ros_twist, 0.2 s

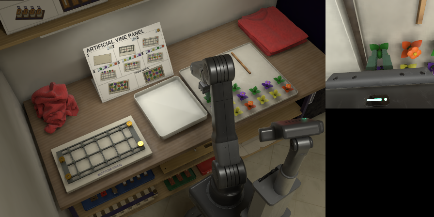R 488 -237 43, 0 0 -100, -11 -99 0, 12. Base. Camera -438 561 1520, 53 -30 -79, -55 -84 -5

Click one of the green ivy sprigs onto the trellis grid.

twist: {linear: {x: 0.002, y: 0.002, z: 0.070}, angular: {x: 0.00, y: 0.00, z: 0.00}}
gripper: {position: 0.000}
cmd_vel: {linear: {x: 0.000, y: 0.000}, angular: {z: 0.00}}
